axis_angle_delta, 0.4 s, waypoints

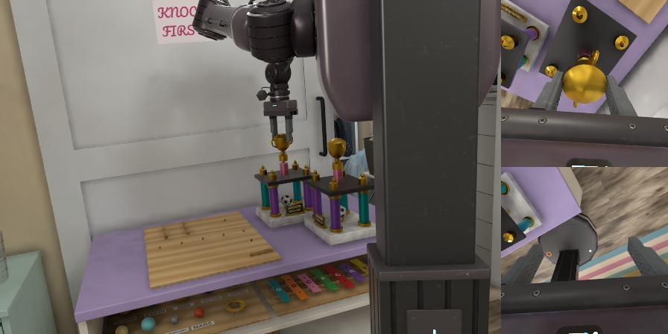R 407 -177 335, 0 0 -100, 0 -100 0, 110. L 552 251 277, -1 1 -100, 65 76 0, 53. Base. Camera -740 181 459, 97 14 -21, 12 -99 -9

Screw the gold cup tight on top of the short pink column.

right position: 0.0 0.0 0.0; rotation: 0.19 -0.97 -0.17 0.1
left position: 0.0 0.1 -0.5; rotation: -0.71 -0.70 -0.01 0.7; gripper: 4.6
base: 0.0 0.0 0.0
